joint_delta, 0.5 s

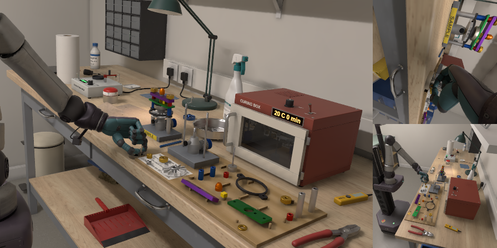R joints -69 15 -46 129 -92 45 65, 474 -10 22, 22 -86 -47, 97 24 0, 0, tips 17 38 107, 19 52 108, 6 45 62, -10 43 55, -22 41 51. Torso joints 521. Base. Camera -73 -907 456, 58 75 -31, 80 -59 7

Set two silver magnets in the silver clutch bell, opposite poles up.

R472594498505467561552500t500505498i501494496m500499501r500500500l501499501
